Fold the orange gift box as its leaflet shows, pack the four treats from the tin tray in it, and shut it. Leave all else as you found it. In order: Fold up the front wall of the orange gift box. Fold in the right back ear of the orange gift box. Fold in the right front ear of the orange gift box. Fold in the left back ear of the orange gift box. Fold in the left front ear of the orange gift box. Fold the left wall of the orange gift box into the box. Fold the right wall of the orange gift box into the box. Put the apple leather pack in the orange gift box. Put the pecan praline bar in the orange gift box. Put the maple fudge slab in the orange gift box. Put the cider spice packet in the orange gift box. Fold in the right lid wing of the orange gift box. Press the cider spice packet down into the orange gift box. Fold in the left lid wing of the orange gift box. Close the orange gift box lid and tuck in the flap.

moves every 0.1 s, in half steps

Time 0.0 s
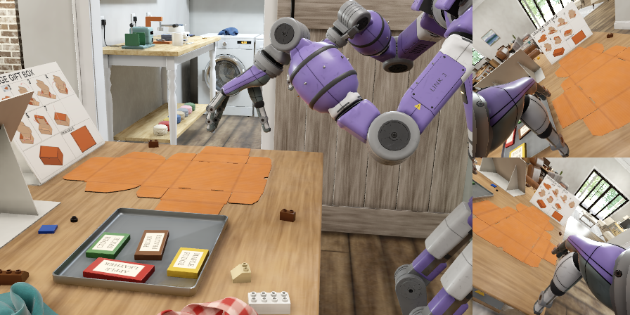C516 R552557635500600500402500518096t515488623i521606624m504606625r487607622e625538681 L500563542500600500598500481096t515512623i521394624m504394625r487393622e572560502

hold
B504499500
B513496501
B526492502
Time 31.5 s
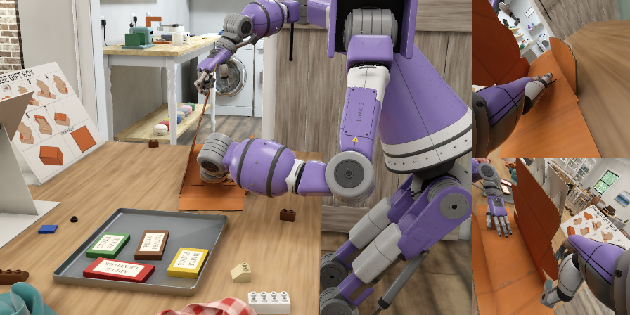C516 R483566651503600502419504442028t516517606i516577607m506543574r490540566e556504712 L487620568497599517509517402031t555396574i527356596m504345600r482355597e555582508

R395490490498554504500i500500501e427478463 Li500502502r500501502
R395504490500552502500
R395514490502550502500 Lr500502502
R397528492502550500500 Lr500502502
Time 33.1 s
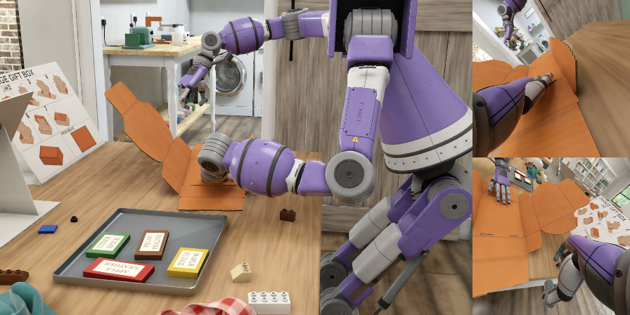C516 R467584685502600504440504420028t516517606i516577608m506543574r490540566e548517709 L487620568497598517509517402030t555396574i527357597m504346601r482355597e555582508

R543536541500428498500e487524491 Lr500501502
R537532533502438498500e479520488
R528526526502450498500
R515514515500472498500 Lr500501501
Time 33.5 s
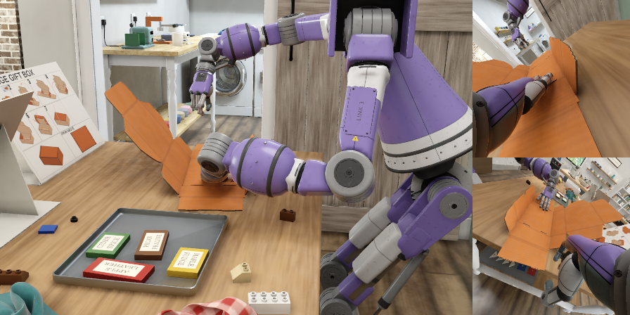C516 R474589692501600505474505404028t516517606i516577608m506543574r490540566e546521707 L487620568497598517509517402030t555396574i527357597m504346601r482355598e555582508

R504508506500490498500
Lm502528523r500502501
Lr500501500
hold
Rt510506503i500507503m500500505r500500501 Lr500500499
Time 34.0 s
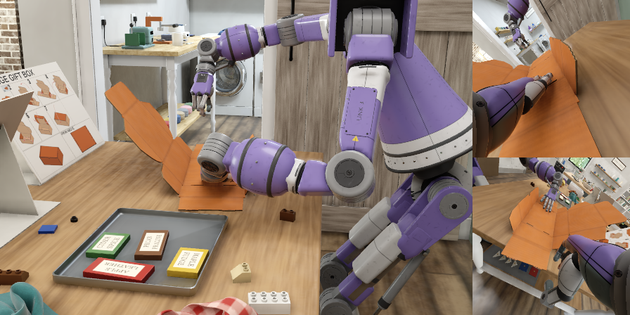C516 R474590692501600505478505403028t516517606i516577608m506543574r490540566e545522707 L487620568497598517509517402030t555396574i527357597m505346601r482356599e555582508

Rt536523502i501525508m499508528r500498513 Lr500500499
Rt549543492i505550500m497548550r497521545 Lr500500498
Rt541558477i506552489m498593533r494571549 Lr500500497
Rt512561467i509538482m499594501r493601516 Lr500499496
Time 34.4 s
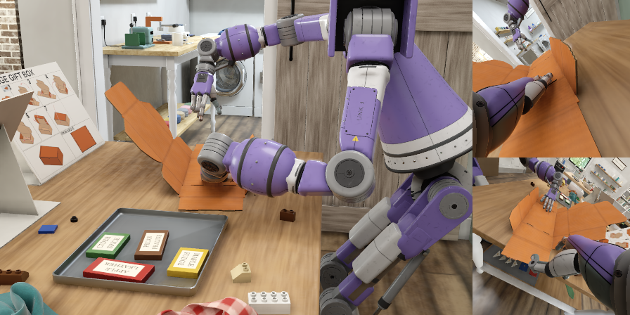C516 R474590692501600505478505403031t560547606i518616614m505569619r489547600e545522707 L487620568497598517509517402030t555396574i527357597m505346601r482356598e555582508

Rt491546472i507515489m500558481r495583485 Lm501529523r500498495
Rt485526484i504507493 Lr500500499
Rt492509495m501509492 Lr500499501
R498504500t494504499m500506494r500502497
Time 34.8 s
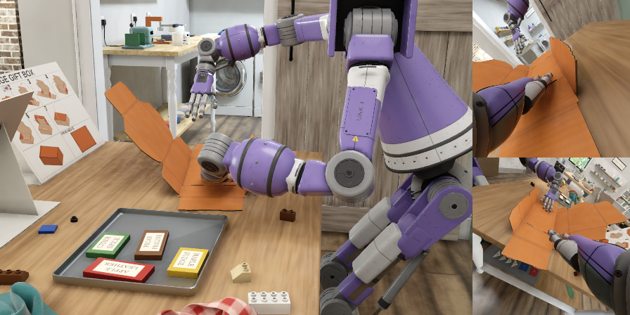C516 R474590692501600505478505403029t559602574i526643597m504649607r482645598e545522707 L487620568497598517509517402030t555396574i527356597m504346601r482354595e555582508

R488520499502502500500t496502501 Lm502530523r500501502
R478542498502506500500t497501501m500502498r500500499 Lr500502502
R465564495500510500500r500499500
R455578493500512500500r500499500
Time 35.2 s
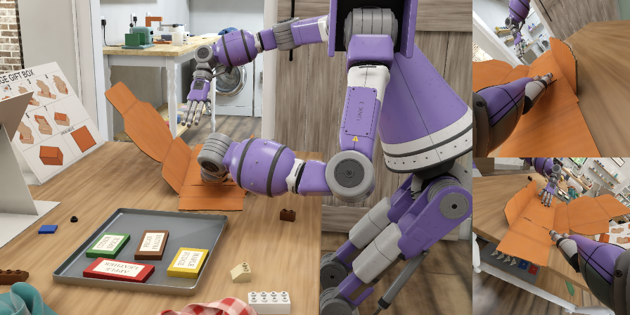C516 R471598692502600505474506404030t556604575i526644597m504654602r482641602e540526704 L487620568497598517509517402030t555396574i527357597m504346601r482355597e555582508

R451586490500512500500r500503496
R455582485502512502500t501500500r500505494
R473556460502510502500e478524474
R495522436t499500500
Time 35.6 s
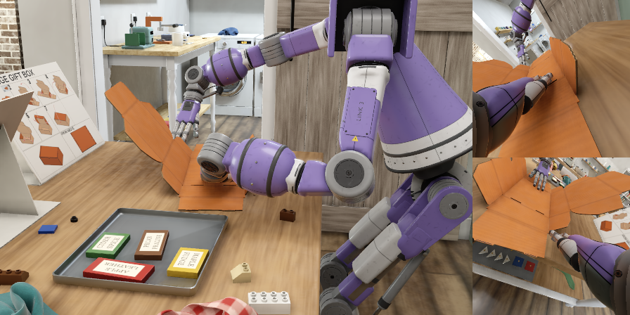C516 R462614687502600505466506406031t557603575i526644597m504653602r483641602e531536693 L487620568497598517509518402030t555396574i527357597m505346601r482355597e555582508

R524486446502492500500t497501500 Lr500501501
R544460471500480500500 Lm501529523r500500501
R558456475498480500500t499501500i501500500 Lr500501501
R566466467498486500500 Lr500500501
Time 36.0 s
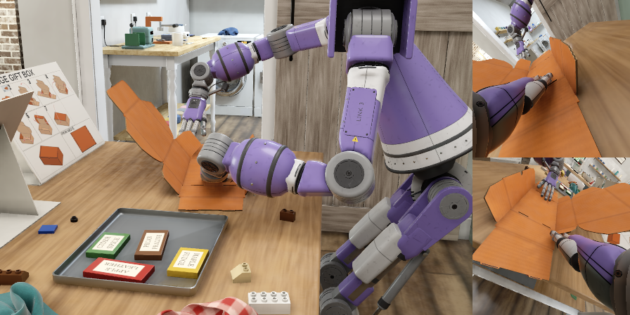C516 R470608678501600506475506403030t554604575i526643597m504654602r483642602e539530702 L487620568497598517509517402030t555396574i527357597m504346601r482355597e555582508

R569476455e551470540 Li499502502
R566486445i502500500
R549496434t500500499i502501499 Lr500502502
R528506424t501500500 Lr500503503
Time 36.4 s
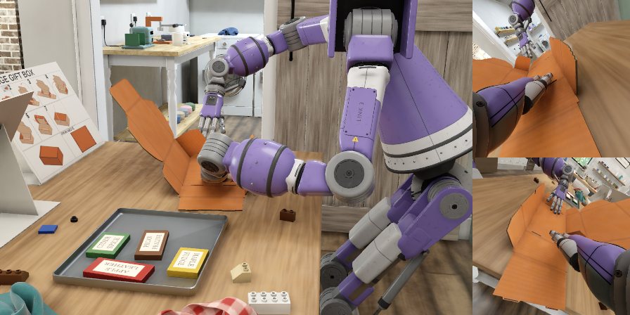C516 R484604667501600506478506403029t555604574i527643597m504653603r483642602e549525709 L487620568497598517509517402030t555396574i526357597m504346601r482355598e555582508

R498518422t501500500m501501498
R475528432i499500500e450514470 Li500502502r500500499
R466530450t499500500
R468526472
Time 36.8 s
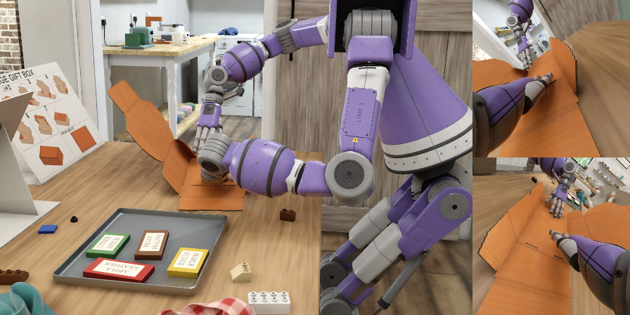C516 R481609653501600506478506403030t556604574i527644596m505654601r483642602e541527704 L487620568497598517509517402030t555396574i526357597m504346601r482355597e555582508

R479516488r499503495 Li500502503
Rm500500501r499504494
Rr499504494 Lr500500501
Rr499504494
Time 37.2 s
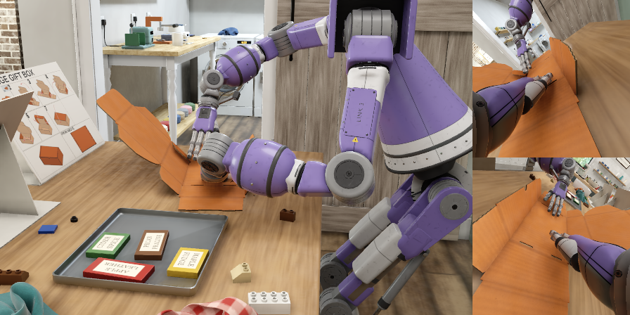C516 R478611651501600505478506403030t555604574i527644597m504654601r483643601e539529702 L487620568497598517509517402030t555396574i526357597m504346601r482355597e555582508

Rr498504494 Li501502502
R506496506m500500499r498503493 Li501501502
R522482520 Lr500499499
R531472544m500500499 Lm502529523
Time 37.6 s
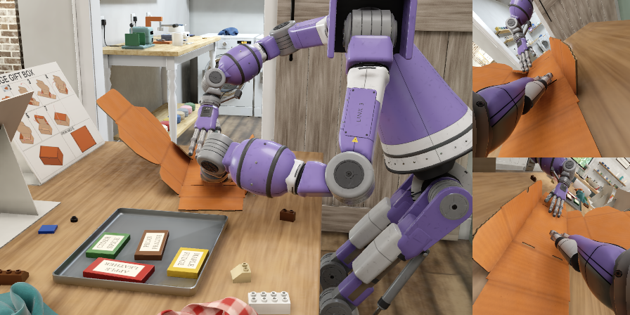C516 R481609653501600506478506403030t556604574i527644597m504653602r482645596e541527704 L487620568497598517509517402030t555396574i527356597m504346601r482354597e555582508

R531470570 Li500501501r500501500
R531476590500498498500m500500501r500502498e555482532 Li500502502r500500499
R531492594500496498500r501502500e548486524 Lr500501500
R535502596500496498500 Li500501501r500500501
